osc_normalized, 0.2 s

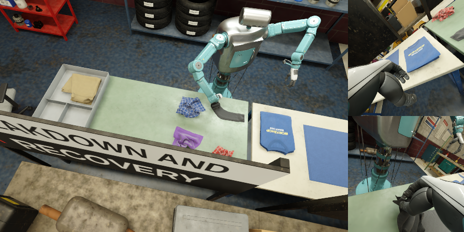R 352 -311 55, -25 -3 -97, -12 99 0, 0, tips 16 41 122, 21 56 125, 4 55 124. L 462 279 223, 0 0 -100, -98 19 0, 44, tips 15 -18 124, 21 -76 125, 4 -76 126. Base. Camera 1135 -1037 1585, -42 19 -89, 32 95 5

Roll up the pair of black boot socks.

[0.100, 0.010, 0.017, -0.016, 0.125, 0.000, 1.00, 0.000, 0.000, 0.000, 0.000, 0.000, 0.000, 0.000, 0.000, 0.000, 0.000, 0.000, 0.000, 0.000, 0.000, 0.000, 0.09, 0.000, 0.000, 0.000, 0.000, 0.000, 0.000, 0.000, 0.000, 0.000, 0.000, 0.000, 0.000]
